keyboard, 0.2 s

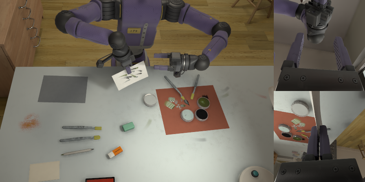R 37 798 631, 29 96 -1, -40 13 90, 2. L 147 723 625, -100 9 4, -4 0 -100, 50. Camera 958, 8 83 55, 100 -9 0

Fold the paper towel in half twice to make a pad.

R> d3 r15 s1 i5 e14 l4 z4 L> d1 r1
